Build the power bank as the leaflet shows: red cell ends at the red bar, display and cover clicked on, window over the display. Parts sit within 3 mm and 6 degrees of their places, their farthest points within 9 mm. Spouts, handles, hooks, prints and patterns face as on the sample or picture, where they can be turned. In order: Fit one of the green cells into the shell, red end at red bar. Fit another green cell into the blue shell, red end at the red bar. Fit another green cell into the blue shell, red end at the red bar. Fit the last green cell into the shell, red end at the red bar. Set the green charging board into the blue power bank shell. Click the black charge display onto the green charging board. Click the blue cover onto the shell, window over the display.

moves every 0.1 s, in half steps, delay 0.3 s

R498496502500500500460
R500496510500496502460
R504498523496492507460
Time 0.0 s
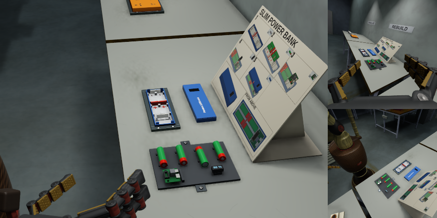C533 R474613371548506588584466457132e422508337

R509500547494482517500
R518500575490470529500
R525500597482460539460
R527502611475456544460
R526504613469456545460
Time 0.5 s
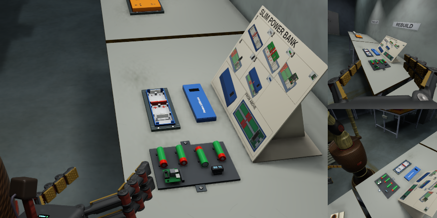C533 R476613377539512591590473465128e425506341

R526506613463458542460
R527508609456462538460
R525510607451466533460
R524514603444470525460
R525516599439474518464
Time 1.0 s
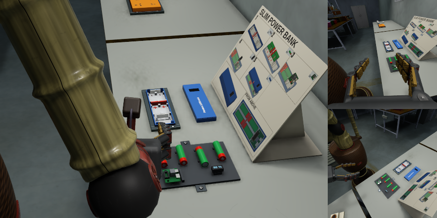C533 R483615405492542590600507506084e437497366

R526518595435476509500
R524522593433480499500
R523526586436484485500
R523530580438488473500
R523534570447492459500
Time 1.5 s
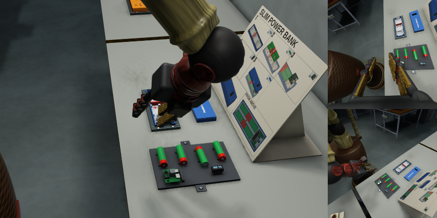C533 R490620427462573557593532520043e442492395

R521538559455494448500
R514532542471496451500
R509522526485496462500
R504514509496498477500
R502506498500500490500
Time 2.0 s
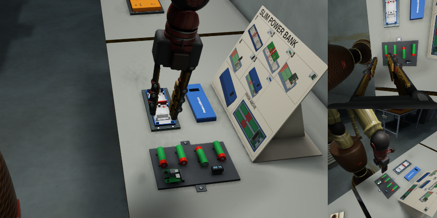C533 R497629447481598507597517516034e435488419

hold
hold
hold
R496496497
hold
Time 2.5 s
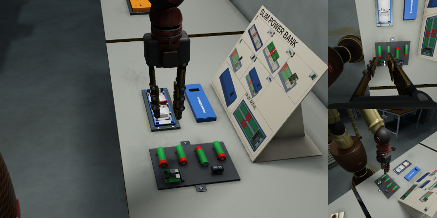C533 R498633451500600500599500517034e430487423

R495494495
R495494495
R497494495
hold
hold
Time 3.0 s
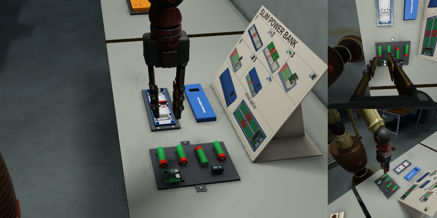C533 R498633451500600500599500517034e430487423

R498500498
R497510495
R493528495
R487558491
R485584491
R487592491
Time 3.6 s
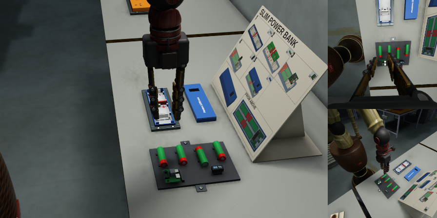C533 R498634450500600500599500517034e430487423

R491584494
R495564495
R495542495
R498518498
hold
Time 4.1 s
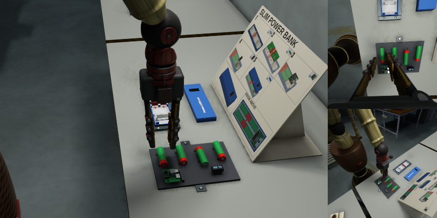C533 R495655449499600500599501517034e440496427

hold
hold
hold
hold
R500498498
hold
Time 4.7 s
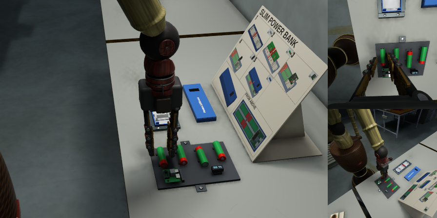C533 R495659449500600500599500517034e443499428

R500496498
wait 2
R498506500500498498500
R498516500
R498522500
R500520500
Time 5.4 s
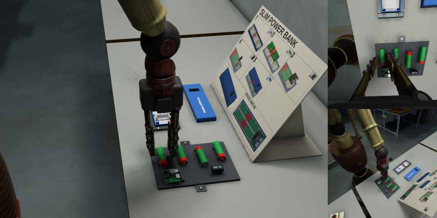C533 R495659449500600500599500517034e443500428

R498512498
hold
hold
R498496498500500500478
hold
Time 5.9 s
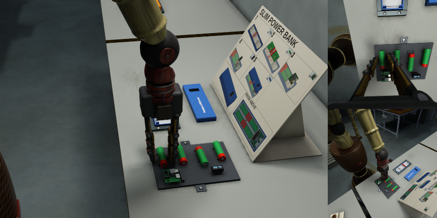C533 R495664449500600500598500518034e446503429

hold
hold
hold
hold
hold
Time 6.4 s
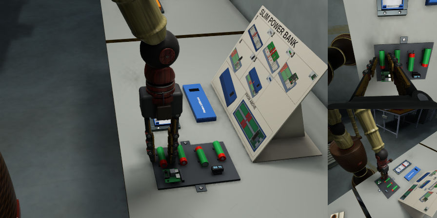C533 R495664449500600500598500518034e446503429

hold
hold
R498496498500500500493
hold
hold
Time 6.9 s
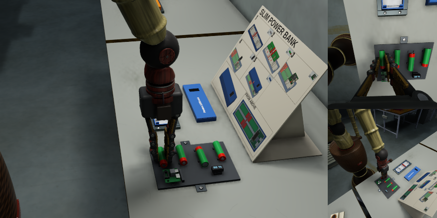C533 R495664449500600500598500518017e446503429

hold
hold
hold
R498482498
R498466502
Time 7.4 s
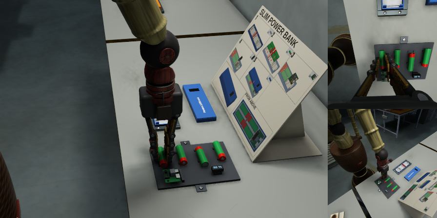C533 R495664449500600500598500518017e446503429

R498450510
R496448522
R496456540
R492474558502500500500
R489488585504500501500
R487494607506500501500
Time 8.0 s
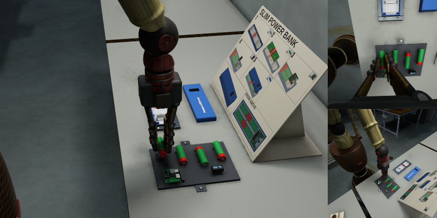C533 R495656451501600500598499518017e441498429

R485494624508502502500
R484494629510502502500
R483494633510500502500
R484496631510500502500
R486498622
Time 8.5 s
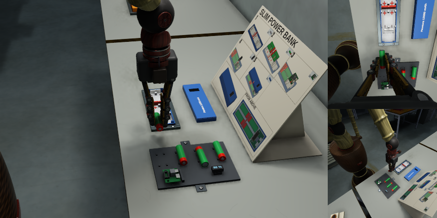C533 R493653475500600502598500517017e437499439

R489502608506500501500
R489510594
R490518582504500499500
R492518562
R494514540
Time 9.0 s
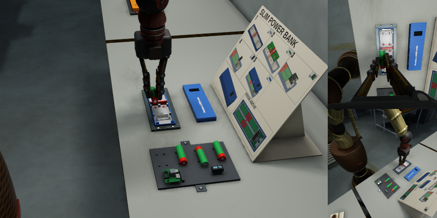C533 R489654507499600506599500517017e436506454

R499506516
hold
hold
hold
R500504498
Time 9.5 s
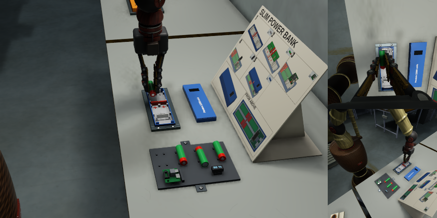C533 R488658521499600508599500517017e436513462

R502514498
R503516496
R501510496500498500500
R499502494498498500500
R499498494494500499500
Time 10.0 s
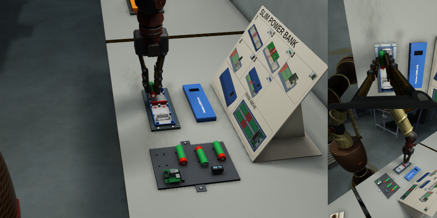C533 R488660521499600508599499517017e437514463

R499498496490500498500
R498500500488500498500
R496502499490500498500
R496502499
R498500498
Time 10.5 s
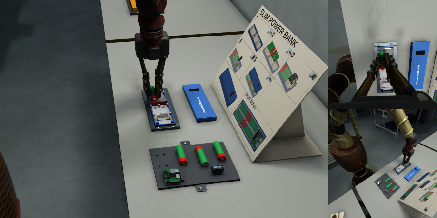C533 R489662521500600504598500518017e437516464

R498502498500500500510
R498500498500500500506
R498498500
R498496500
hold
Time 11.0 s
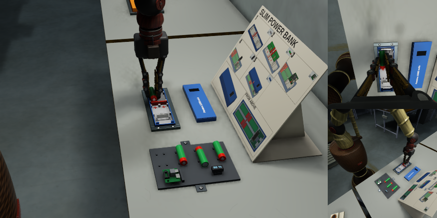C533 R489663521500600500598500518017e437517467

hold
hold
hold
hold
R498484498
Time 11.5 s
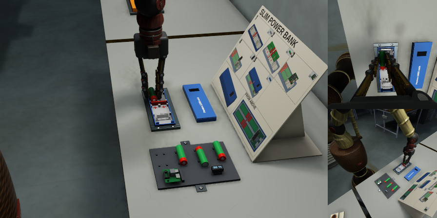C533 R489663521500600499598500518023e437517467

R498472498502502500486
R498474498
hold
hold
hold
hold
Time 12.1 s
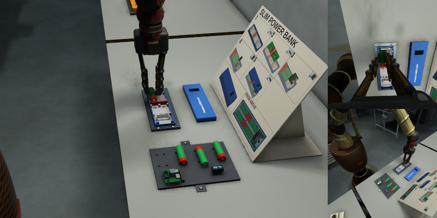C533 R489660521500600500599500517023e436515465

hold
hold
hold
R498506498
R498516498
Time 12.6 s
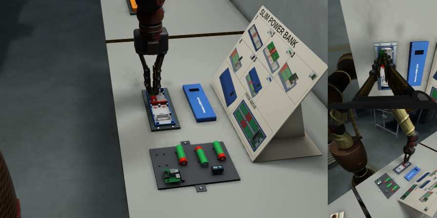C533 R489660521500600500599500517008e436515465

R497524495
R493528493
R492532490
R490540488
R488538487
hold
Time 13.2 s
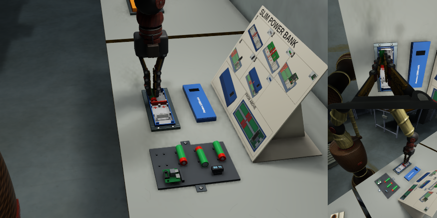C533 R489662521501600501599499517008e437517466

hold
R493512493497500504506
R496490497
R498472498
R499454494502500500500
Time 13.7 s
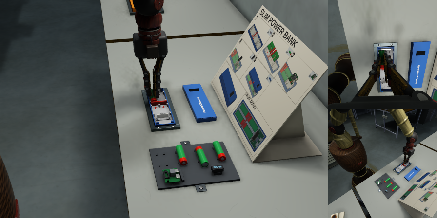C533 R489663521502600501599498517008e437518467

R500446478
R507454456502500500525
R519474424
R529490398
R534500372
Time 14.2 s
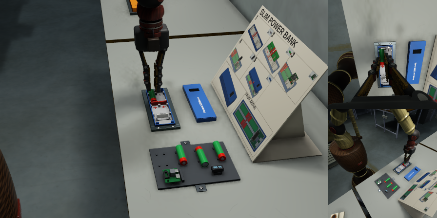C533 R489656520500600500599500517014e435513464

R538496363
R535496358498500500500
R536496360
R533500368
R533502378498502500500
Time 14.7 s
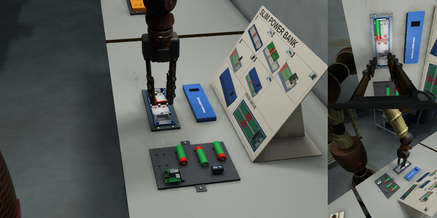C533 R495653498500600501599500517035e439505449

R528508391
R525516405
R519518428
R512514451
R505508476
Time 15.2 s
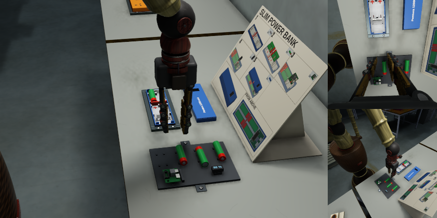C533 R503654465500600501599500516035e444502433

hold
hold
hold
R500502498
R500508498498498498500
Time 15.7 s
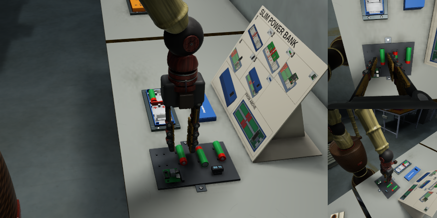C533 R507658451500600501599500516035e447503428

R498518498
R498522500500498500477
R498522498500500500500
R500514498
hold
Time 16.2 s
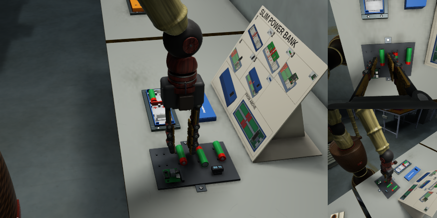C533 R507660451501600500599500517035e448505429

hold
hold
R498498498
hold
hold
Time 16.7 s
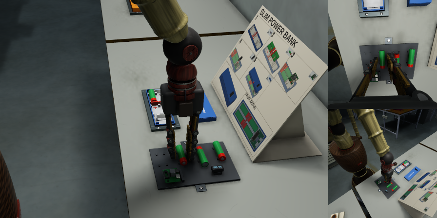C533 R507664451500600500599500517027e450507430

R498484498
R498468500500500500493
R496452509
R494448521
R490458541
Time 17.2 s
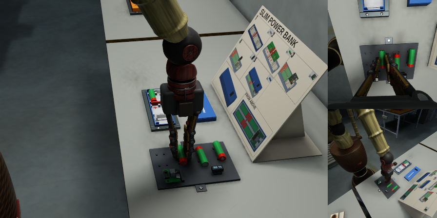C533 R507663451500600500599500517017e449507430

R488474559502500500500
R485488585504500501500
R480494608506500501500
R475496624508500502500
R472496627510500502500
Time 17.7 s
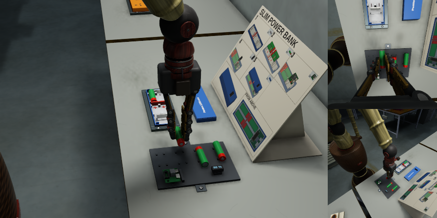C533 R505653459501600499599499517017e444502432

R474494629510500502500
R476494628508498502500
R478496618508498502500
R479502604
R481508592
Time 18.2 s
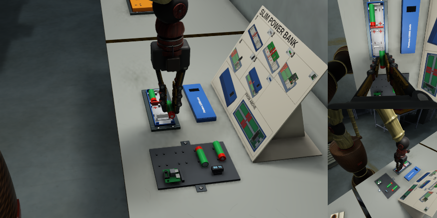C533 R500653490499600504599500517017e441506446

R484514580
R488516561
R490514539
R495506515
hold
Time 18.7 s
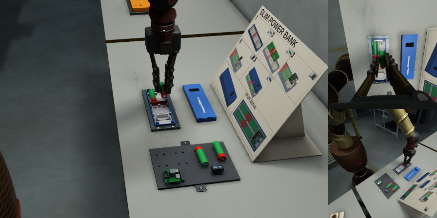C533 R496655517499600507598500518017e439513459

hold
R498496498
hold
hold
hold
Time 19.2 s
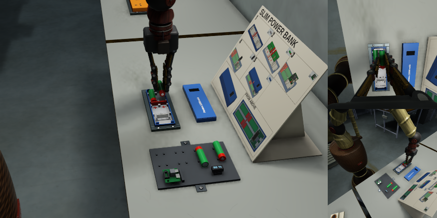C533 R495658522499600507598500518017e439516462

R498496498
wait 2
R498502498502502500500
R499510496
R499512496
R499508496
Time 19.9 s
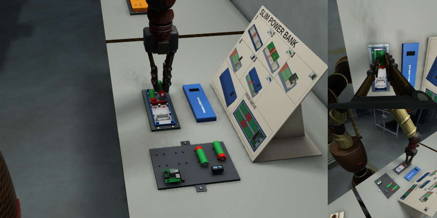C533 R495658523499600507598500518017e439516463

R499502496496500499500
R499500494492500498500
R498500498490500498500
R498500500490500498500
R498500500492500498500
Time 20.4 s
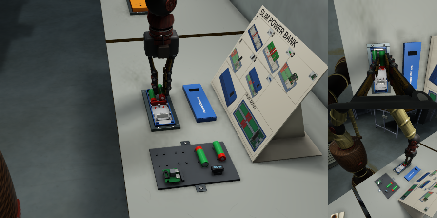C533 R495661522499600506599500517017e440518463

R498498500
R496502497
R498502498500500498510
R498500498500500500505
R498498500
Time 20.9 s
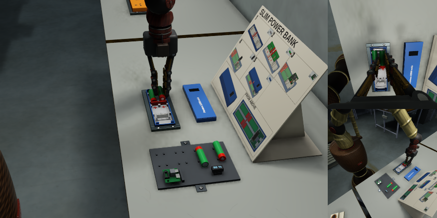C533 R495662522500600500599500517017e440520466

R498496500500500500500
hold
hold
hold
hold
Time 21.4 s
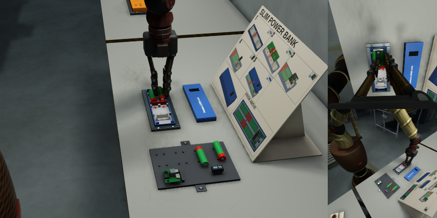C533 R495663522500600500599500517017e440520466

hold
hold
hold
R499496496
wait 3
R497488495
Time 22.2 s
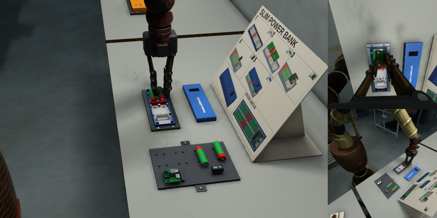C533 R495662522500600500599500517022e440520466

R497480495500500500487
Re505492507
R498490498
hold
hold
hold
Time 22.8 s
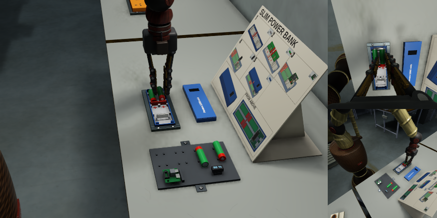C533 R495660522500600500599500517022e439518466

hold
hold
R498498498
R498504498
R499514496
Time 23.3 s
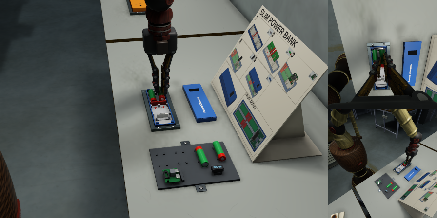C533 R495660522500600500599500517008e439518466

R495520495
R494530491
R492534490
R490534488
R488536487500500502500
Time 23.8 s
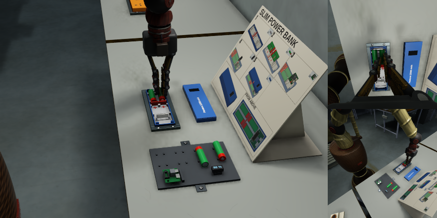C533 R495662522501600500599499517008e440519466

hold
hold
R493512493499500504506
R497490495
R497470495
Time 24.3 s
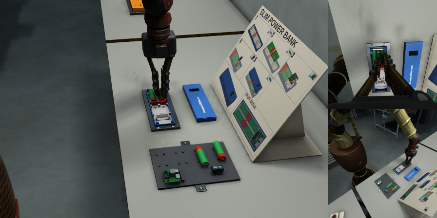C533 R495663522502600501599498517008e440520467

R498454491
R501448476
R511456453500500500524
R526474422
R538490393
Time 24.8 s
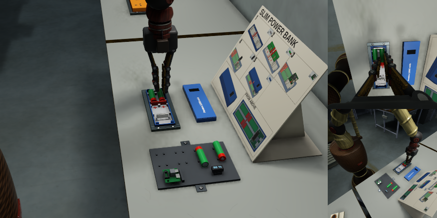C533 R495657521500600501599500517013e439517465

R544498370
R548496361500498500500
R547496356
R549496359498498498500
R548498365
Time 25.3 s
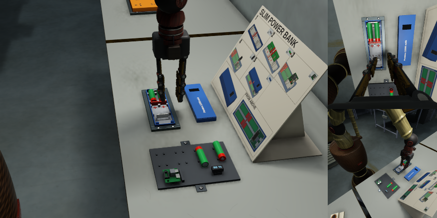C533 R503653497500600501599500517034e442509453

R542502374
R537508387
R533514405
R525518427
R516516450
